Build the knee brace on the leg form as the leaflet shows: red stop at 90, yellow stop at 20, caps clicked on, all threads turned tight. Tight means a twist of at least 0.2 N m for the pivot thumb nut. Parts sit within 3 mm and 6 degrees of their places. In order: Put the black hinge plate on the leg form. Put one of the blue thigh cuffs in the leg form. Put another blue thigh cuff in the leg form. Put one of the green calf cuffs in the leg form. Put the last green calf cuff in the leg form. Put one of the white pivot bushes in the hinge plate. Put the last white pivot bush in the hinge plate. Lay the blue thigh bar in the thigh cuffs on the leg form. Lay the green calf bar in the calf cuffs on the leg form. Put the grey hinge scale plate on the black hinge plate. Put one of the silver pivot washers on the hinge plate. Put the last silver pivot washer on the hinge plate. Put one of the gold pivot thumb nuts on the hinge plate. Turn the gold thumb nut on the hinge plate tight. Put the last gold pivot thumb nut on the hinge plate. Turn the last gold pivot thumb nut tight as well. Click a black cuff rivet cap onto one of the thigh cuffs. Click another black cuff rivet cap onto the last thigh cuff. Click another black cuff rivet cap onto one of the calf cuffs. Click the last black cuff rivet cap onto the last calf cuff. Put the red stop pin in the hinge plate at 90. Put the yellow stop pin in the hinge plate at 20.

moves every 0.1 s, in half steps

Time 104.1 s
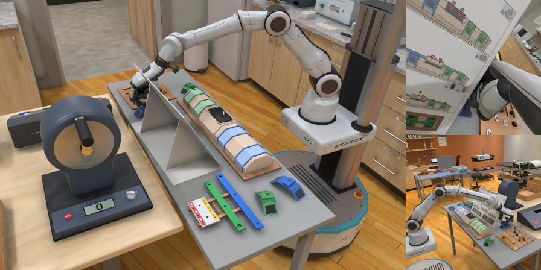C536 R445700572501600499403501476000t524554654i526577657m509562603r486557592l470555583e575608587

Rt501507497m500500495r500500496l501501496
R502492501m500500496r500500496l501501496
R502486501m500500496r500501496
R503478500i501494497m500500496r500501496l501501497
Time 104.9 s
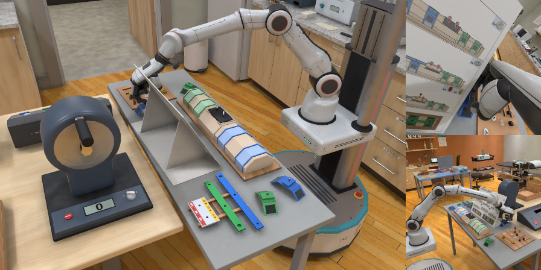C536 R445696572501600499403501476000t524554654i526576656m509562592r486558582l470558574e576607587

Rm500502498r499502498l500501498
hold
hold
Rt501503499i501497499
Rt500499500i500499500m500499501r500499500l500500501
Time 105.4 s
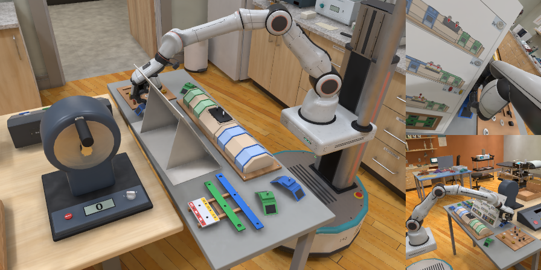C536 R445696572501600499403501476000t525554654i526576656m509564590r486560580l469559572e576607587

Ri500501500
Rt500499500i500502500m500499500
Rt500498499i500502499
Rt500497499i499503499
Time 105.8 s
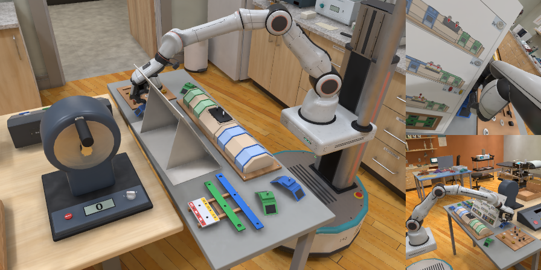C536 R445696572501600499403501476000t524552654i526579656m509563590r486559580l468559573e576607587

Rt500494500i499507500m500499506r500499505l501499502
Rt500496501i499507500m500499508l501497507
Rm500500509r500499504l501498504
Rm500500504r500499507l502497505
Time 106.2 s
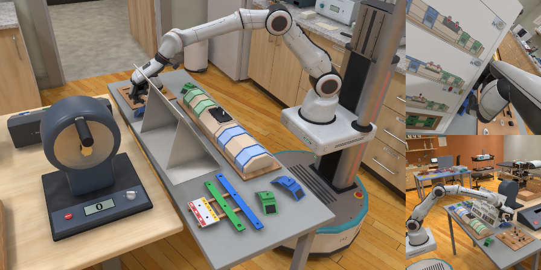C536 R445696572501600499403501476006t524547654i525586656m509562599r486557586l469556578e576607587

R500492500m499500503l501498504
R500484500m499500503r500500506
R503474500m500500503r500500503l500500502
R504468501m500500503r500500503l501501502
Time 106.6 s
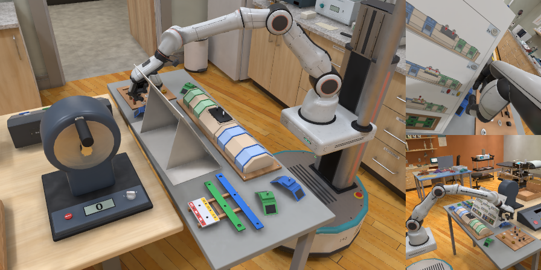C536 R445692572501600499403501476006t524547654i525587656m509561602r486557593l470554583e577607587

R502470501m500500503
R502478501m500501503l500501502
R501486498
hold
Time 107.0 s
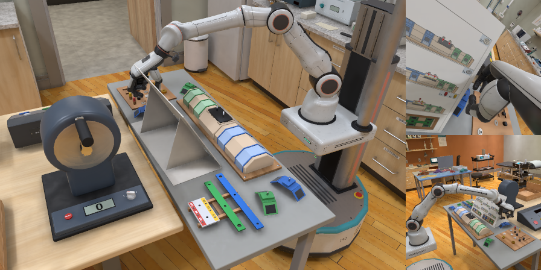C536 R445688572501600499403501476006t524547654i525587656m509562605r486557594l469556585e577606587

hold
hold
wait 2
R504504505500490500500
R503510510500482500500
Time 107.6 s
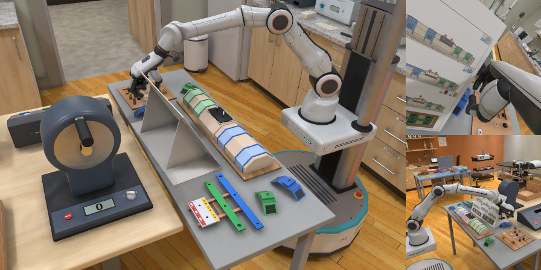C536 R445689573501600500404501471006t524547654i525587656m509562605r486557594l469556585e577606588

R503512510500486500500
R502510504500494500500
R502504501
hold
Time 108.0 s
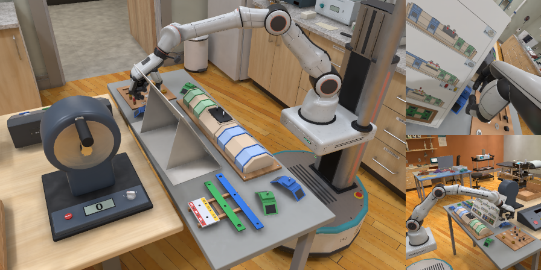C536 R445691574502600500406501466006t524547654i525587656m509562605r486557594l469556585e576607589

hold
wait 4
R501508491
R500520483
R500526483500498500500
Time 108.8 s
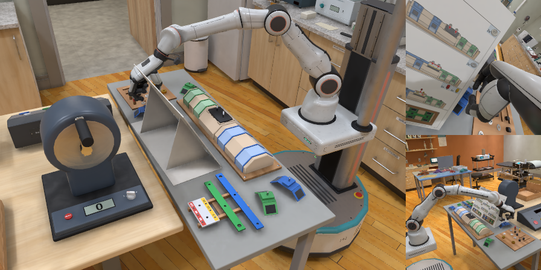C536 R445693572502600500406501467006t524547654i525587656m509562605r486557594l469556585e575608588

R503524490
R503520495
R502518497
R500512500
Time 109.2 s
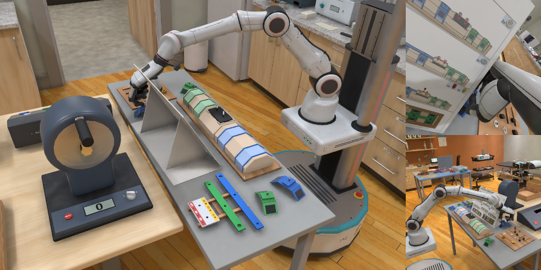C536 R445698570502600500406501466006t524547654i525587656m509562605r486557594l469556585e574609588

R502506501
R502502501
hold
hold
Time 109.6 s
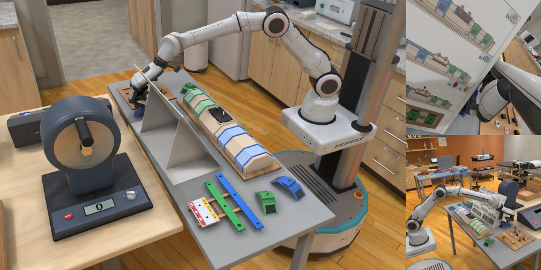C536 R445700570502600500406501466006t524547654i525587656m509562605r486557594l469556585e574609588

Rt500502500i500498500
Rt500505500i500496500
Ri500496500
Rt500503500i500495500
Rt500502500i500495500
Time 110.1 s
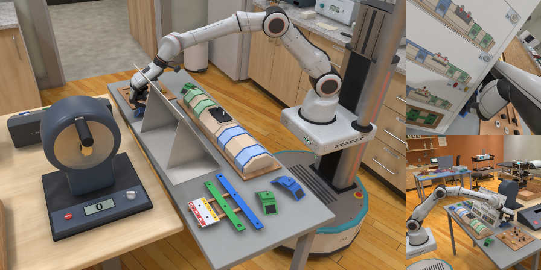C536 R445700570502600500406501466000t524552654i525583657m509562605r486557594l469556585e574609588

Rt500503500i501495500
Rt500503500i501495500
Rt500503500i501495500
Rt500500499i500499499
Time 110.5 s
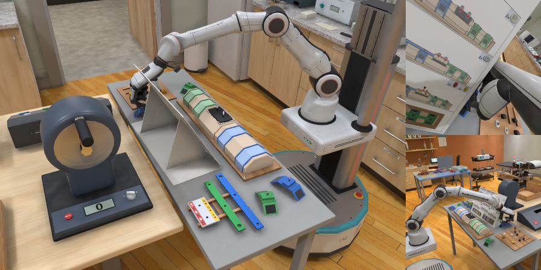C536 R445699570501600500406501466000t524554655i526578657m509562605r486557594l469556585e574609588

Rt501503498i500497498m500500498r500501497l501500498
Rt501506496i501495496m500499495r500500496l501501496
Rt501507497i501494497r500500496
R503496500i501494497m500500495r500500496l501501496
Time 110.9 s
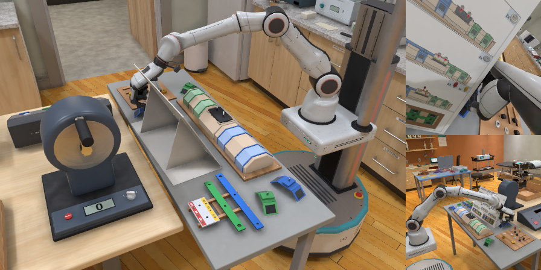C536 R445700570502600500406501466000t525555653i527577656m509561601r486557590l470557581e574609588

R503490500m500500495r500500496l501501497
R502484501m500500496r500500496l500501497
R502480501m500500496r500501496l500500497
R502480501m500500496r500501496l500501497
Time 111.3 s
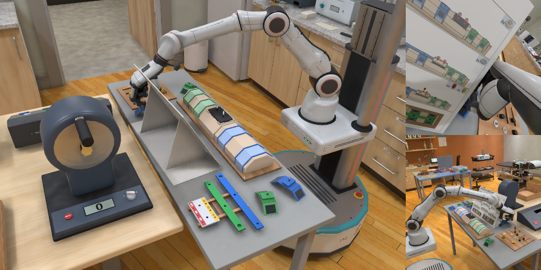C536 R445697570501600500406501466000t524555654i526577656m509562596r486557585l470558577e574609588

R501484498m500500496r500501496l500501497
Rm500501496r499501497l500501497
hold
Rm500502498r499502498l500501498
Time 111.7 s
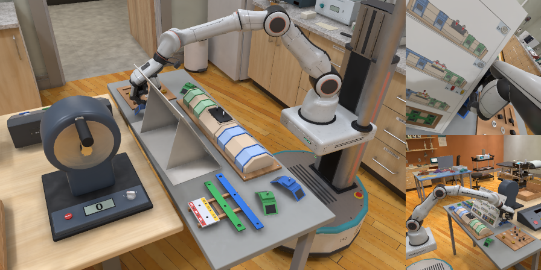C536 R445695570502600500406501466000t524555654i526577656m509564590r486559580l469559573e575608588

R502498501
hold
Rr500502499
hold
Rt501505499i501495498
Rt500502499i500498499r500499500
Rt500499500i500501500
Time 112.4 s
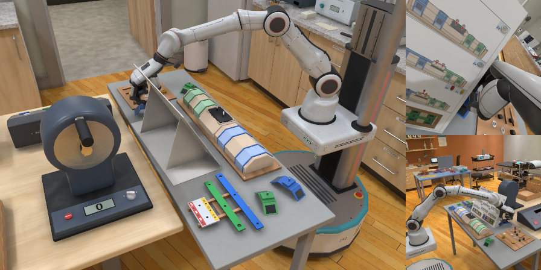C536 R445695570502600500406501466000t524555654i526578657m509564589r486560580l469560572e575609588

Rt500498500
Rt500498500i500502500
Rt500498499i500502499
Rt500495500i499506500m500499502r500499502l500499502
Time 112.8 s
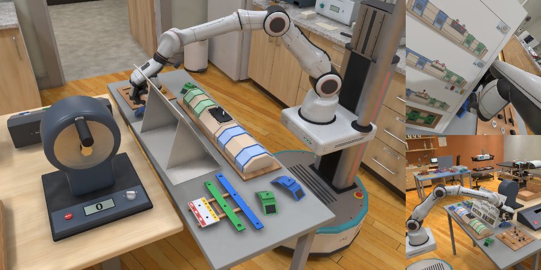C536 R445695570502600500406501466000t524552654i526580656m509564589r486560580l469560572e575609588

Ri499506500m500499508r500496504
Rm500497510r500498508l501497507
Rt500498500i500502500m499499510l501498504
Ri500501500m499500503r500500504l501498507
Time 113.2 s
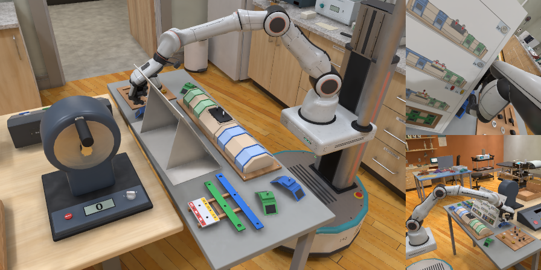C536 R445695570502600500406501466005t524547654i525586656m509561601r486557588l469557578e575609588

Rm500500503r500500503l501499506
R503496500t500500501m500500503r500500503
R503488500r500500503
R502478501m500501503r500500503l500500501
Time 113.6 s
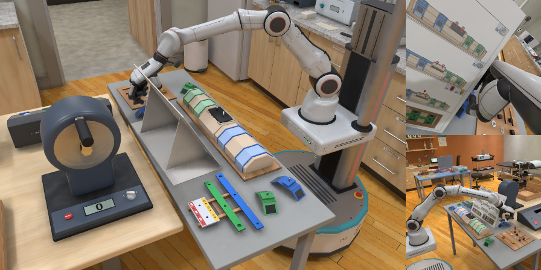C536 R445694570502600500406501466006t524547655i525587657m509561604r486557592l470556584e575608588

R502470501r500500503
R503470500
R503474500
R500480500
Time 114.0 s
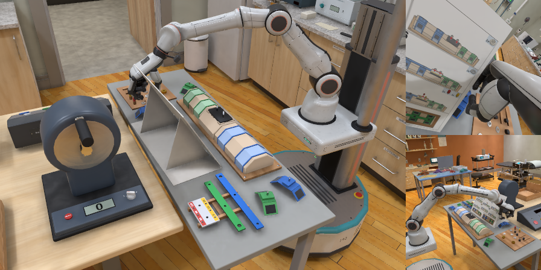C536 R445689570501600500406501466006t524547655i525587657m509562605r486557594l469556584e576607588

hold
R503496500
hold
hold
